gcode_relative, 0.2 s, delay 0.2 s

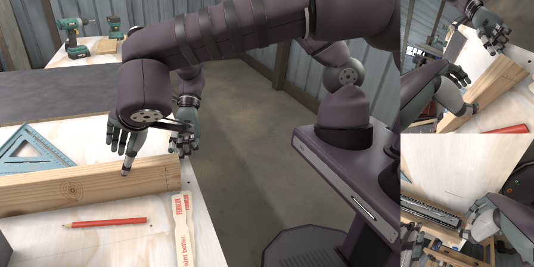R 607 -101 63, 38 92 -7, -3 -7 -100, 12, tips 18 30 140, 15 78 140, 6 35 80, -9 32 70, -22 32 63. L 720 -49 101, 36 -8 -93, 7 100 -6, 50, tips 15 -9 140, 21 -74 140, 4 -75 140, -12 -76 136, -27 -79 121. Camera 670 449 459, -20 -83 -53, -97 25 -1

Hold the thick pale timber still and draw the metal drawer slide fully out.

T1 G91 G1 X2.2 Y5.1 Z0.0 A0.0 B-0.2 C0.1 S12.5
T2 G91 G1 X0.0 Y0.0 Z-2.1 A0.0 B0.0 C0.0 S52.4
